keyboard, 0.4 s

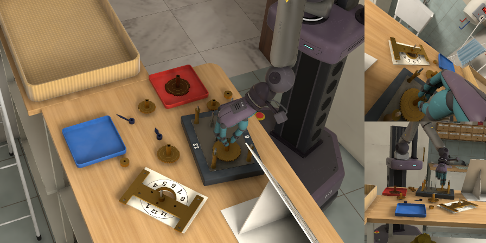R 183 1279 1102, -7 100 -1, -96 -7 -27, 4, tips 15 33 124, 24 53 125, 6 52 125, -10 43 56, -22 42 50. Camera 1363, 3 74 67, 100 -4 0

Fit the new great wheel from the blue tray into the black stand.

> f1 z5 thumb -2 -18 5 index 2 10 2 middle 1 12 5
